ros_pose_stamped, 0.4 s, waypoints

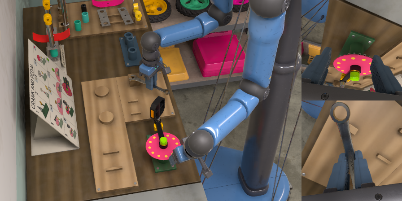R 355 -122 900, -1 -1 -100, 73 68 -1, 14. L 335 306 951, 10 -47 -87, 98 20 0, 70. Base. Camera 644 1333 2295, -14 -69 -71, -98 20 -1
right_pose: {position: {x: 0.3553, y: -0.1218, z: 0.8995}, orientation: {x: -0.398, y: -0.917, z: 0.003, w: 0.001}}
right_gripper: {position: 0.0144}
left_pose: {position: {x: 0.3348, y: 0.3058, z: 0.9507}, orientation: {x: 0.613, y: 0.749, z: -0.157, w: 0.195}}
left_gripper: {position: 0.0696}
base: {forward: 0.0000, left: 0.0000, turn_left: 0.000}

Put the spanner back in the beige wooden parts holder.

right_pose: {position: {x: 0.3366, y: -0.1384, z: 0.8845}, orientation: {x: -0.641, y: -0.767, z: 0.003, w: 0.003}}
right_gripper: {position: 0.0000}
left_pose: {position: {x: 0.3346, y: 0.3059, z: 0.9509}, orientation: {x: 0.613, y: 0.749, z: -0.157, w: 0.195}}
base: {forward: 0.0004, left: 0.0002, turn_left: 0.000}
